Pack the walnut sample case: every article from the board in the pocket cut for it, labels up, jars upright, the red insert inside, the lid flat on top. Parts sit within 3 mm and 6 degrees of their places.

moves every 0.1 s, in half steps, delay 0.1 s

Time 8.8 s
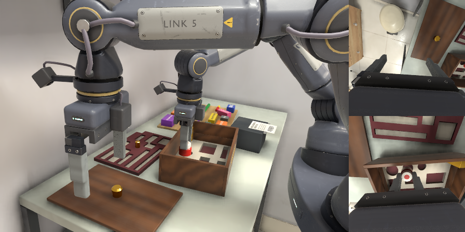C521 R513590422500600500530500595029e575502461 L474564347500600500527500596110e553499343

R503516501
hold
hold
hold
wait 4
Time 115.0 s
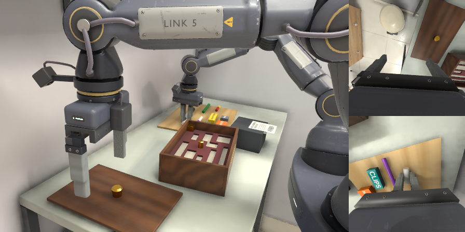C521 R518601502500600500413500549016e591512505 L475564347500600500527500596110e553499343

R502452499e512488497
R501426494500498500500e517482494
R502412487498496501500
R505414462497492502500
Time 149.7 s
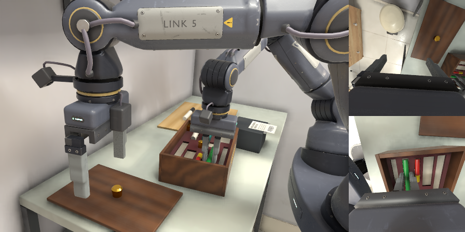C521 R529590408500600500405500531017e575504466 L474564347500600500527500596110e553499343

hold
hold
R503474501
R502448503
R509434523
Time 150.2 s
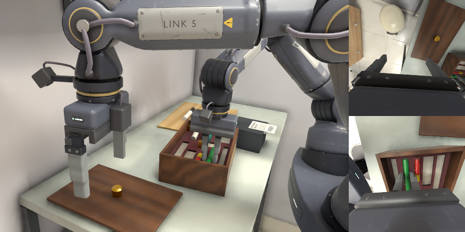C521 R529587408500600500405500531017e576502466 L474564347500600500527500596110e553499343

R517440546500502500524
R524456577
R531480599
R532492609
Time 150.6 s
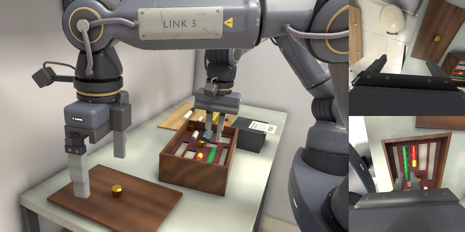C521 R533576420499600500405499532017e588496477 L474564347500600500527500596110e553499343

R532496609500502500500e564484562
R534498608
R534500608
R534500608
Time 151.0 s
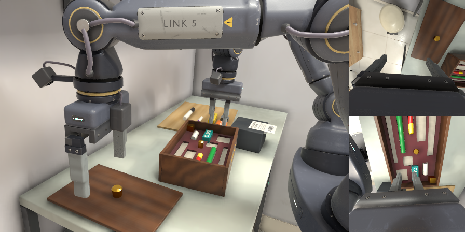C521 R540576444499600500405499533041e603492488 L474564347500600500527500596110e553499343

R531498608500502500500
R532498609
R534498608
R533500607502502499500
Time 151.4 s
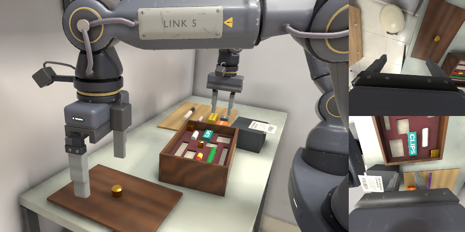C521 R547576468499600499406499533041e619489492 L475564347500600500527500596110e553499343

R533502607
R533506607
R531510608
R531520608
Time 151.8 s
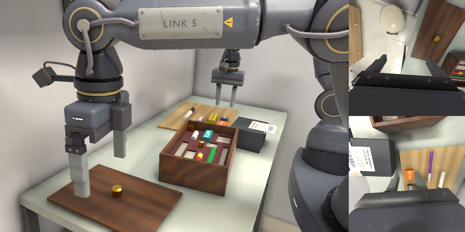C521 R554577492500600500406500534041e627488493 L475564347500600500527500596110e553499343

R531530599500502500500
R527542585
R520552563
R511548538
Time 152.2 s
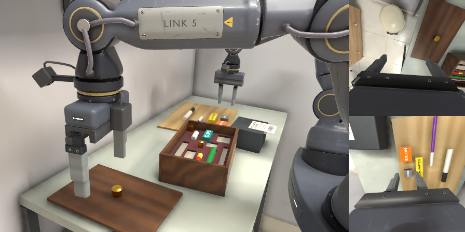C521 R559584512500600499406500535041e627490497 L475564347500600500527500596110e553499343

R507536515
R504518502
hold
hold
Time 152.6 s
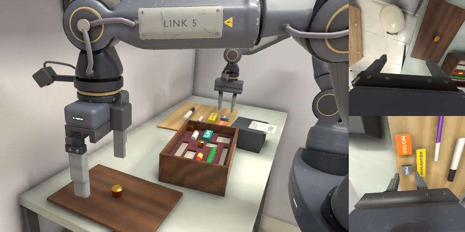C521 R561591516500600499406500535041e626492499 L475564347500600500527500596110e553499343

hold
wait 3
R501498497
hold
hold
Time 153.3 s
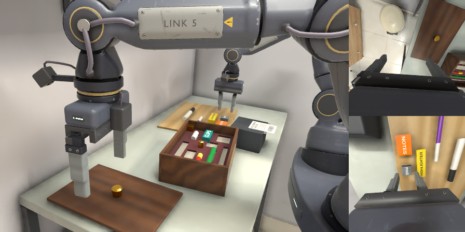C521 R560591515500600500406500535041e626492499 L475564347500600500527500596110e553499343

hold
R502520499
R501540497
R502544499e485518521
R500532500503500501487e490516518
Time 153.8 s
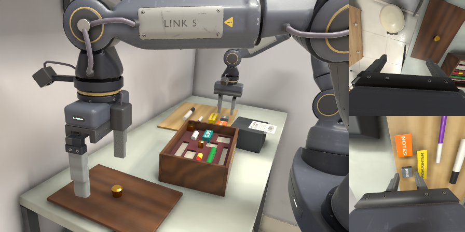C521 R560597515500600500406500535041e623494501 L474564347500600500527500596110e553499343

R502520499
R502508499
hold
hold
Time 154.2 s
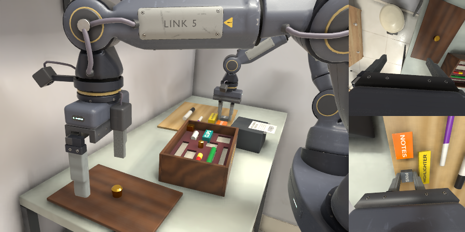C521 R560601515500600501406499535031e622495503 L475564347500600500527500596110e553499343

hold
R502474499
R502446499
R499420491
R494410475
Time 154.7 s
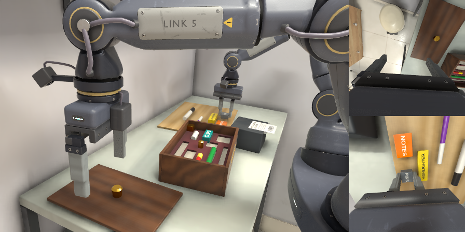C521 R560593515499600501406499535031e626492499 L475564347500600500527500596110e553499343

R485418448500498500500
R476436423
R472454405
R469470397
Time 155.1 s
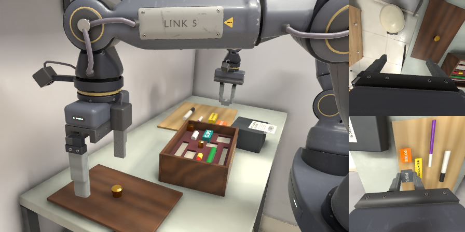C521 R556577502499600501406499534031e628488493 L475564347500600500527500596110e553499343

R469484397
R468490395
R467494393498498501500
R469496392
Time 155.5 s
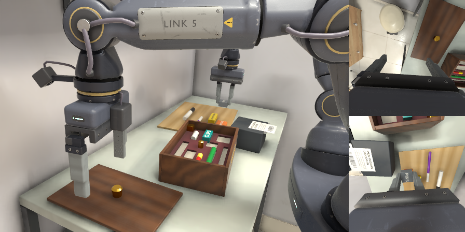C521 R549573479499600501406499534031e620489492 L474564347500600500527500596110e553499343

R469498392
R468498395
R469500397500498500500
R469502397e423520477
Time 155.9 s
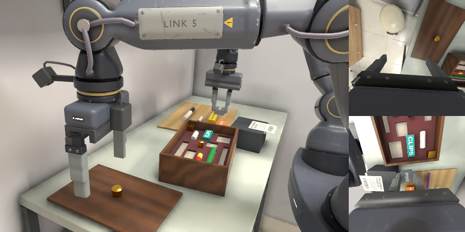C521 R541573456499600501406499534031e606491489 L474564347500600500527500596110e553499343

R468510395e419524472
R471522403
R481544434
R492560468
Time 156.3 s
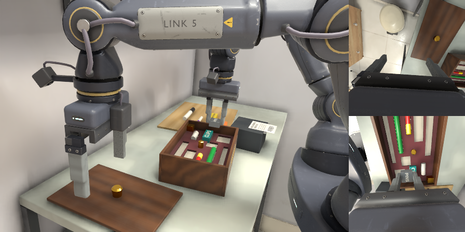C521 R534577434500600501406499533031e590496482 L474564347500600500527500596110e553499343

R499552491
R502536499
R501518502
R502506503
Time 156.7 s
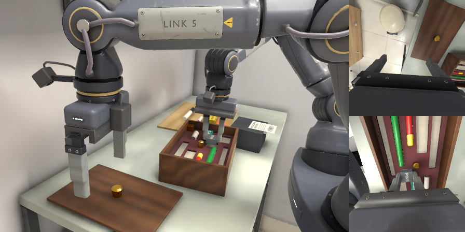C521 R534587432500600501406499533031e586499481 L474564347500600500527500596110e553499343

hold
R503498501
hold
hold
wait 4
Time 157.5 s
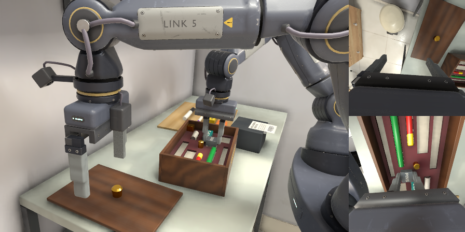C521 R534588432499600501406499533031e587499481 L474564347500600500527500596110e553499343

hold
hold
R502500503
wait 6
R504498502502498499500
R505500504502496499500
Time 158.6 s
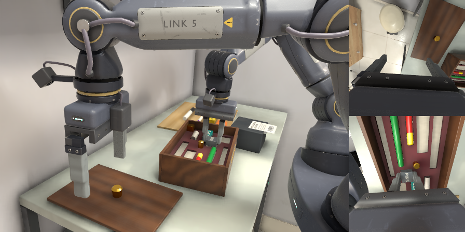C521 R534588433500600501405499532031e587499481 L474564347500600500527500596110e553499343

hold
hold
R503502501
R503506501
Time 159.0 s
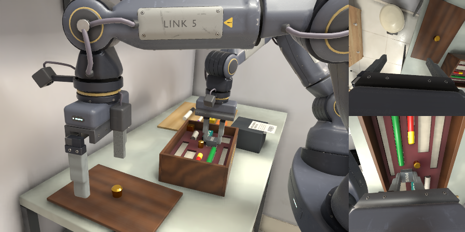C521 R534588433500600502405499531031e587499482 L474564347500600500527500596110e553499343

R503508501
R503508501
hold
hold
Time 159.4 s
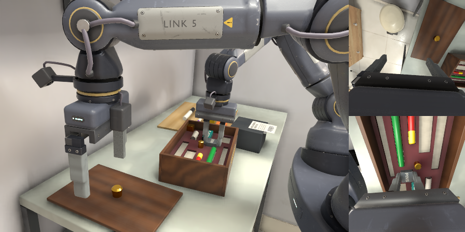C521 R534590433500600502405499531031e586499482 L474564347500600500527500596110e553499343

hold
R501498502500500500510
R500498500500500500503
hold
hold
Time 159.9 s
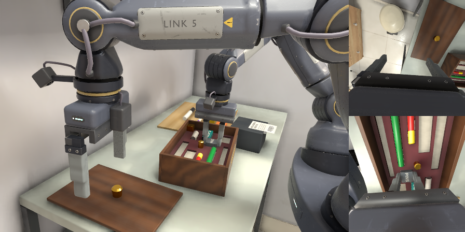C521 R534590433500600502405500531034e586499481 L474564347500600500527500596110e553499343

hold
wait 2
R503476501
R505450504
R508440521
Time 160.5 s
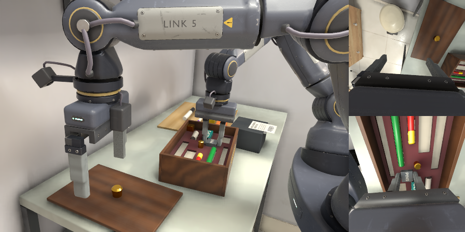C521 R534586433500600502405500531034e588497482 L474564347500600500527500596110e553499343

R515442543500500500515
R524458572500502500500
R531478592
R533492602
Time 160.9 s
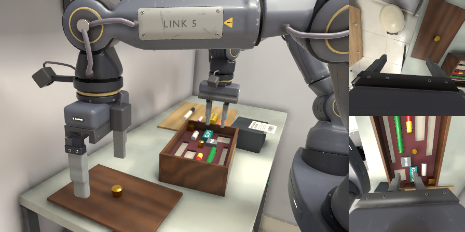C521 R538576444500600502405499532035e601493488 L474564347500600500527500596110e553499343

R532496605500502500500
R533498602
R533500602500502500500
R534500604
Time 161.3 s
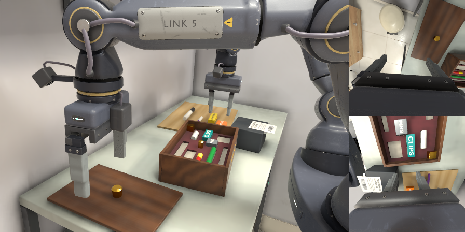C521 R545575467500600501406499533049e616490492 L475564347500600500527500596110e553499343

R533502602498502501500
R532516600
R528532591
R522550569e500514523
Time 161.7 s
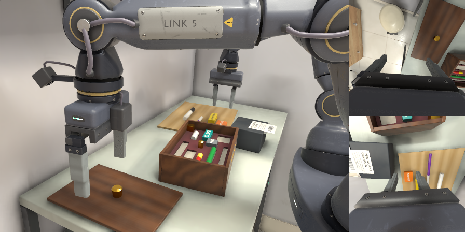C521 R551578489499600500406499534049e624489494 L475564347500600500527500596110e553499343

R516562544
R508554521500502500500
R504536507
R503516501
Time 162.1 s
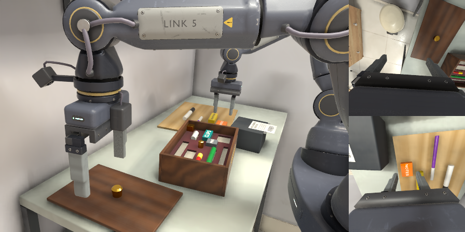C521 R554590498500600500406500535049e622492498 L474564347500600500527500596110e553499343

R502504499
hold
hold
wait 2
R503520501
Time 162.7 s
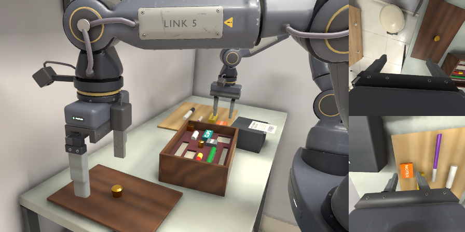C521 R554591498500600500406500535049e621492498 L475564347500600500527500596110e553499343

R503540501
R503542501501498497500
R502530499502498499487
R500520500500500500500
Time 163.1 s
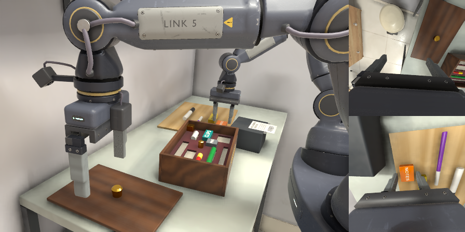C521 R554599498501600500406501534049e617495501 L474564347500600500527500596110e553499343

R500508500
hold
hold
hold
R503476501
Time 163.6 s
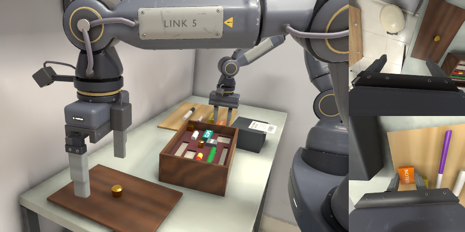C521 R554601498501600500406500534039e617495502 L475564347500600500527500596110e553499343

R503448501
R502420499
R501406494
R497406476
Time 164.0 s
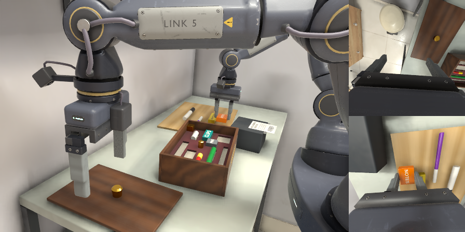C521 R554588498500600500406500534039e624490496 L475564347500600500527500596110e553499343

R493422455500498500500
R489448425
R486476405
R485492392500498500500
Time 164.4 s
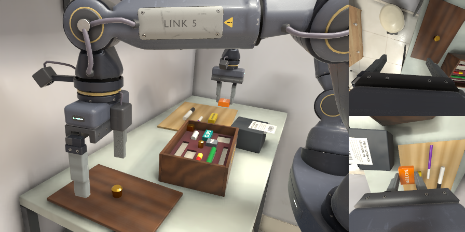C521 R552574485500600500406500533039e625488492 L475564347500600500527500596110e553499343

R485498392
R484500390
R485502392499498498500
R485512396e433516494
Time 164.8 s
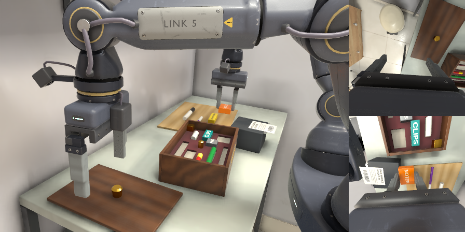C521 R548573462501600501405500532039e614489490 L474564347500600500527500596110e553499343

R486524405498498501500
R493544436
R497558469
R499552491
